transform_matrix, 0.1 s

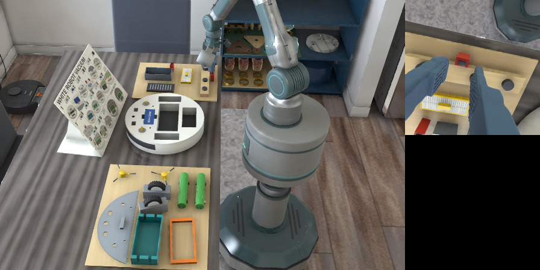R 303 -379 847, 1 1 -100, 10 99 1, 35. Base. Camera 338 1475 2103, 0 -74 -67, -100 -2 2
matrix: -0.995 0.104 0.006 0.303 0.104 0.994 0.012 -0.379 -0.005 0.013 -1.000 0.847; gripper: 0.035
base: 0.000 0.000 0.000

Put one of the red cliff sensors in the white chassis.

matrix: -0.994 0.105 0.001 0.300 0.105 0.994 0.001 -0.386 -0.001 0.002 -1.000 0.840
